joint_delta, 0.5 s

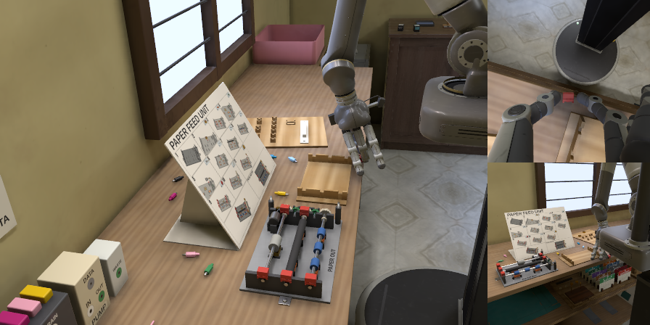R joints 6 32 5 139 -29 31 -100, 319 -38 31, -29 -11 -95, -35 94 0, 29, tips 0 -27 176, 30 125 157, 0 25 178, -30 124 158. Torso joints 783. Base. Camera 146 1275 686, 35 -81 -46, -93 -37 -6

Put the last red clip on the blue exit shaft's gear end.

R497511496498499488509490t500505500i500500500m500494500r500500500 B500500500
